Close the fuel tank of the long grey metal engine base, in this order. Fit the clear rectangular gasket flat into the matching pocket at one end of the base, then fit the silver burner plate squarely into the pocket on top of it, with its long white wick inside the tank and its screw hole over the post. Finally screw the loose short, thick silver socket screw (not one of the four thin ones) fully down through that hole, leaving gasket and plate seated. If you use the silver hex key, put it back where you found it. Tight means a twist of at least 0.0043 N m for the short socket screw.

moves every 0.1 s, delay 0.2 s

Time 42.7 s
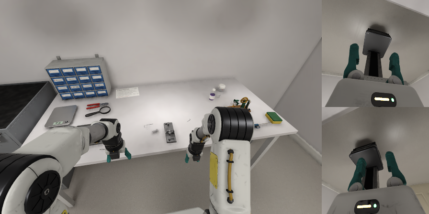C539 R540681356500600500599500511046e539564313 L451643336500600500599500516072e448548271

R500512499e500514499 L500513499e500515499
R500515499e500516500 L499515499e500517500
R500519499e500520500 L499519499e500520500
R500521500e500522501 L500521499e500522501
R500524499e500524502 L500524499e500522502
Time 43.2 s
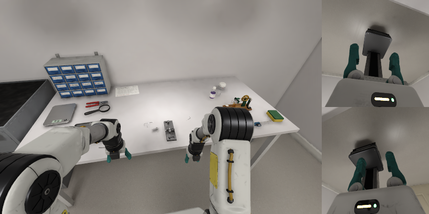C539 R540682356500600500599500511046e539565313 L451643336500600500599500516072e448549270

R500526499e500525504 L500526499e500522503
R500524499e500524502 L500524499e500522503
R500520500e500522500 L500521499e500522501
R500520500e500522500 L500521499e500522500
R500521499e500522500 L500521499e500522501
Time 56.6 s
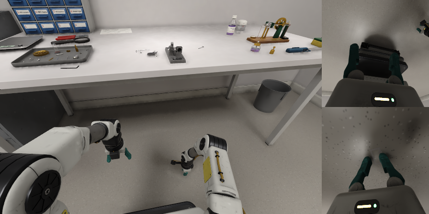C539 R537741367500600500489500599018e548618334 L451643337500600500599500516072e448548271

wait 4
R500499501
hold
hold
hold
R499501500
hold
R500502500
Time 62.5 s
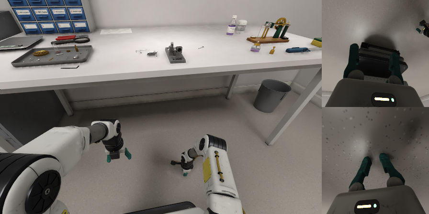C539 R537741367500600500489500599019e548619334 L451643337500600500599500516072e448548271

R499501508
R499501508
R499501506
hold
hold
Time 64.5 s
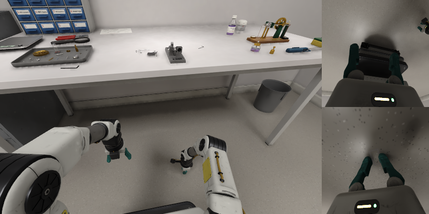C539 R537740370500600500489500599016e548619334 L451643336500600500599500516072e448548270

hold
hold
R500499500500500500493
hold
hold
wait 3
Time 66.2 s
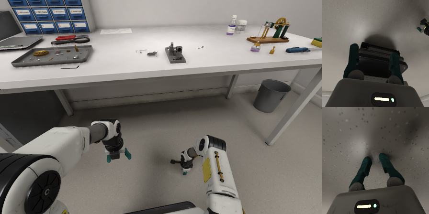C539 R537741369500600500489500599018e548620334 L451643336500600500599500516072e448548271

R499501506
R499501508
R499501508
R499501506
hold
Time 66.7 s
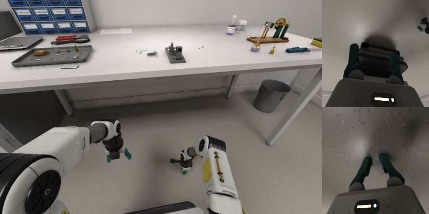C539 R536741372500600500489500599018e548621334 L451643336500600500599500516072e448548271

hold
R500499501
R500497500501500500508
R500497498
R500497497
R500498498
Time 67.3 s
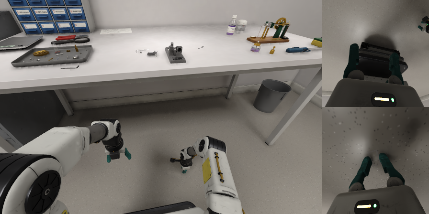C539 R536741372500600500489500599018e548620334 L451643336500600500599500516072e448548270

hold
hold
R500499500500500500494
hold
hold
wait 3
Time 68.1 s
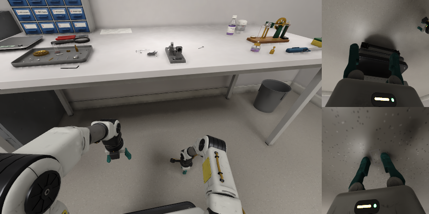C539 R536740371500600500489500599024e548620334 L451643336500600500599500516072e448548270

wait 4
R500501500
R500503500
hold
R500501500
R500501504
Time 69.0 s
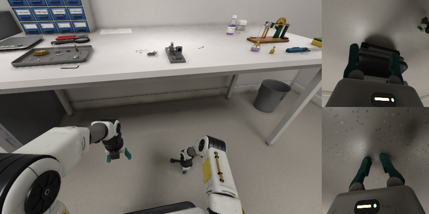C539 R536741371500600500489500599019e548621334 L451643336500600500599500516072e448548270

R499500508
R499500512
R499501511
R499501512
R498500511
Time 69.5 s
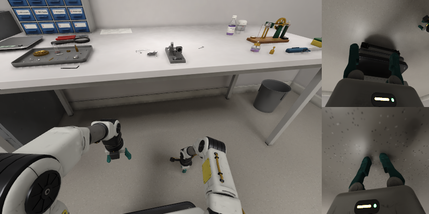C539 R536741375500600500489500599019e548623334 L451643336500600500599500516072e448548271

hold
R499501503
hold
hold
hold
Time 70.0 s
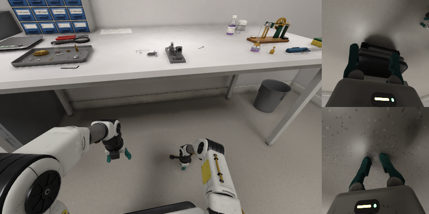C539 R536741378500600500489500599019e547625334 L451643336500600500599500516072e448548271

R500500500500500500491
hold
hold
hold
hold
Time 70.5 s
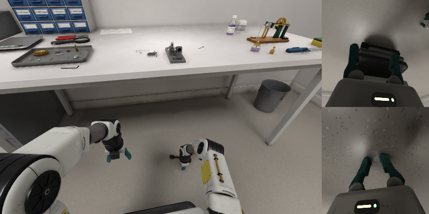C539 R536741378500600499489501599017e547625334 L451643336500600500599500516072e448548270

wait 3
R500499500
R500498500500500500509
R502498500
R504498499
R505498499
R505499500
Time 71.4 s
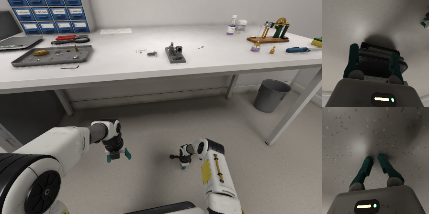C539 R536741378500600500489500599019e548625334 L451643336500600500599500516072e448548270

hold
hold
R500500500
R500501500500500500495
R500501499
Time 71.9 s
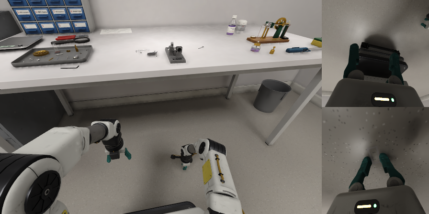C539 R538741378500600500489500599019e549625333 L451643336500600500599500516072e448548270

hold
hold
hold
hold
hold
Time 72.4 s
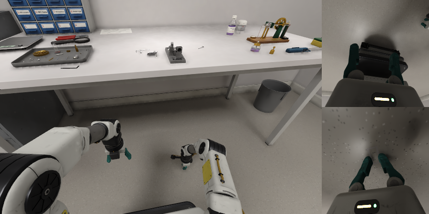C539 R538741378500600500489500599014e549625334 L451643336500600500599500516072e448548270

R497500499
R494500498
R491501498
R492501498
R491501498500500500500
R491501498
R491501498
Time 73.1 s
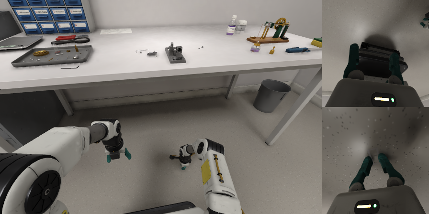C539 R535741378500600500489500599014e546625334 L451643336500600500599500516072e448548271

R492500498
R492501498
R492501498
R491501499
R491501499
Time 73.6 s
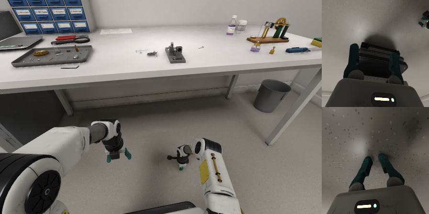C539 R531741377500600500489500599014e544625335 L451643336500600500599500516072e448548271

R491501498
R492501498
R492501498
R492501498
hold
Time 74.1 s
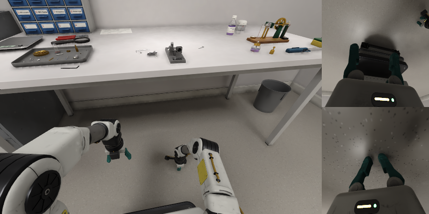C539 R527741376500600500489500599014e542624335 L451643337500600500599500516072e448548271

hold
hold
R495500499
R491500498
R490501498
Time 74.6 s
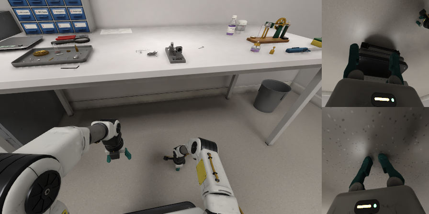C539 R526741376500600500489500599014e540624335 L451643336500600500599500516072e448548271

R491501498
R490501498
R490501497
R490501497
R490501498
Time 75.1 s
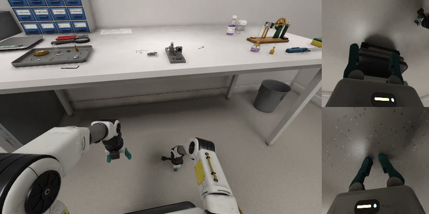C539 R521741375500600500489500599014e537624335 L451643337500600500599500516072e448548271

R490501498
R490501497
R490501497
R490501498500501500500
R493501498500506500500
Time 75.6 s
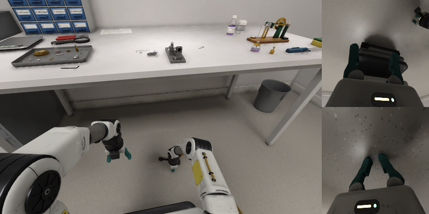C539 R517741374500600500489500599014e534624335 L451643337500600500599500516072e448548271

R497501499500511501500
R499501499500514501500
R500501499500514500500
R500501499500515500500
R501501500500515500500
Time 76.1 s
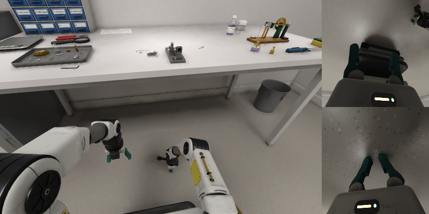C539 R514741374500600500505500600014e532623335 L451643337500600500599500516072e448548271

R501501500500515500500
R501501500500515500500
R501501499500515500500
R501501499500515500500
R501501500500515500500
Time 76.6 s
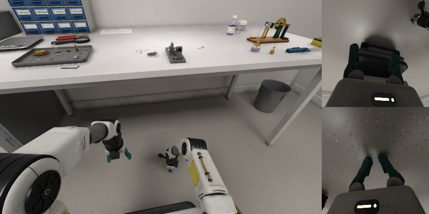C539 R514741374500600500531500595014e530623335 L451643337500600500599500516072e448548271

R501501500500515500500
R501501500500515500500
R501501500500515500500
R501501500500515500500
R501501500500515500500
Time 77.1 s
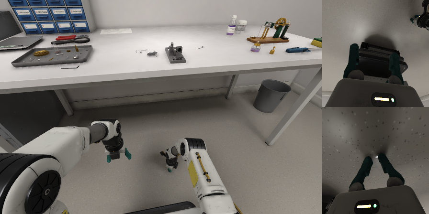C539 R514741374500600500555500584014e529623335 L451643337500600500599500516072e448548271

R501501500500515500500
R501501500500515500500
R501501500500515500500
R500501500500513500500
R500501500500509500500
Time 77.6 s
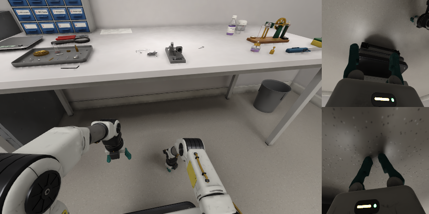C539 R514741373500600500575500566014e527622335 L451643337500600500599500516072e448548271

hold
hold
R501494500 L513516505505495496460
R501488500 L523530508509491492460
R501489501 L518524506507493494460
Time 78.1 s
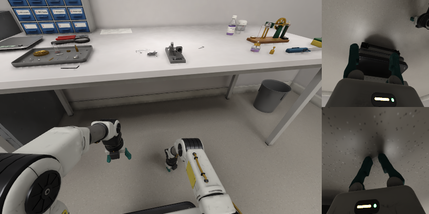C539 R514741373500600499581500558014e527622335 L451643337501600501599499517072e449548272

L507508502e495501504
L502501500501500499460e491500501
R500498500500500500540 L501500500501500499463e492500501
R501496500500497500540 L511513503504496496500e495503509
R501492500500494500540 L523529508508491492500
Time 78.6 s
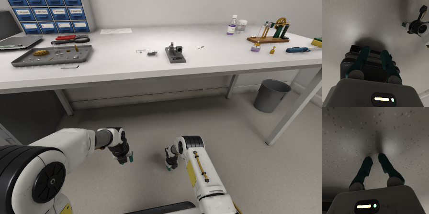C539 R514738373500600500581500558014e527619335 L458651339507599508597491524017e447549275

R501493500499489501540 L530539510510489489500
R501495500498484502540 L531540510511489488500
R502498500498482502500 L531540510511489487500
R502498500498481502500 L532540511511488486500
R502498499498481502500 L531539511510489486500
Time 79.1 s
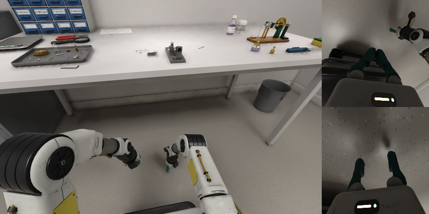C539 R515735373498600498569503572054e531617335 L470668344520595524589472537000e444557290

R502498500499481503500 L532539511510489485500e476546544
R502499500499482503500 L532539511510489484500
R502498500499482503500 L532539511509490484500
R502498500499481503500 L531540510509491484500
R502498500499481503500 L531540509508491483500
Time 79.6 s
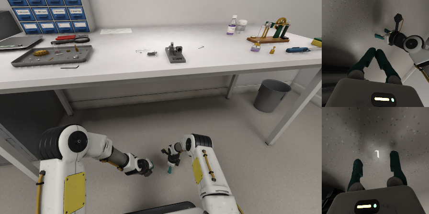C539 R516735373495600494541507591064e536618335 L487689350536582544570445546000e434581311

R501498500499482503500 L530539509508491483500
R502498499499482503500 L530538510508492483500
R502499500499481503500 L527536510506494486500
R502498500499482504500 L521532509504496490500
R502498500500482504500 L516526509503498494500
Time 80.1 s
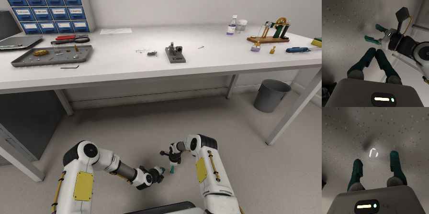C539 R517734373492599490507510599064e541620335 L503710356549563561543422546000e430618318

R502498499500482504500 L512521509
R502498499500481504500 L510520509
R502498500500482504500 L509519509500500500500
R502498501500482504500 L509519510
R502498500500482504500 L509519510
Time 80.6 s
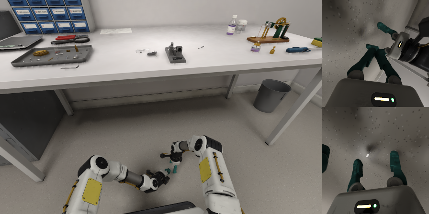C539 R518734373489599487473510596064e545622334 L510722362551557564536418544000e435633317

R502498499500481505500 L510519510
R502498499500482505500 L510519510
R502498500500482505500 L510519509
R502498500501482505500 L509518509
R502498500501482505500 L506513505
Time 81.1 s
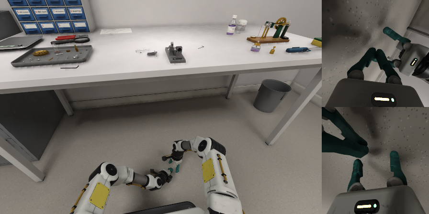C539 R519733373486597483442506581064e548625333 L515732368551557564536418545000e444643314

R501497500501482505500
R501498500500488503500 L501501499
hold
hold
hold
